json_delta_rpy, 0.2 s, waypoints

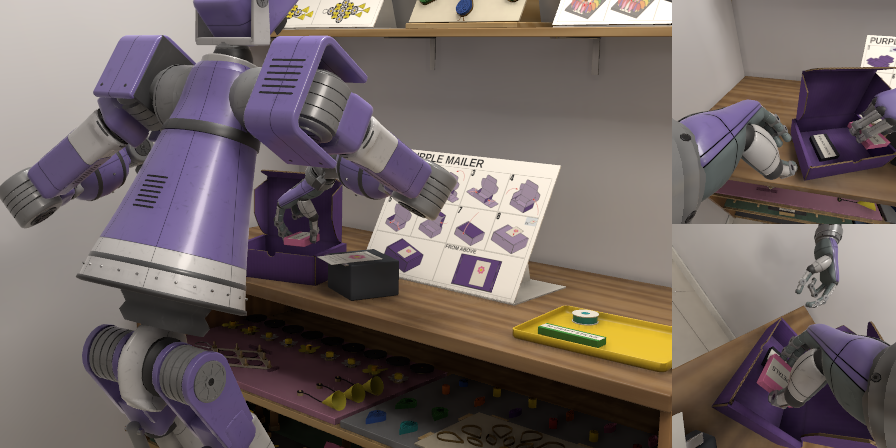R 426 142 97, 24 4 -97, -17 99 0, 46, tips 15 15 125, 24 76 126, 7 76 125, -10 43 56. L 356 341 133, 15 -56 -82, -96 -27 0, 31, tips 15 -24 125, 24 -70 126, 6 -70 125, -10 -40 66. Base. Camera -1154 -1120 524, 79 58 -19, 59 -81 0

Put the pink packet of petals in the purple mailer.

{"right": {"position": {"x": 6.4, "y": 1.9, "z": -27.2}, "grip": 0.33, "thumb": {"thumb_x": 1.0, "thumb_y": 18.1, "thumb_z": -2.4}, "index": {"index_x": -0.5, "index_y": -9.1, "index_z": -1.4}, "middle": {"middle_x": -0.4, "middle_y": -9.2, "middle_z": -2.2}, "ring": {"ring_x": 0.0, "ring_y": -0.4, "ring_z": 0.2}}, "left": {"position": {"x": 0.0, "y": -0.1, "z": 0.0}, "thumb": {"thumb_x": -0.1, "thumb_y": -0.3, "thumb_z": -0.1}, "index": {"index_x": -0.2, "index_y": -0.7, "index_z": -0.1}, "ring": {"ring_x": 0.0, "ring_y": 0.0, "ring_z": 0.1}}, "base": {"forward": 0.0, "left": 0.1, "turn_left": 0.0}}
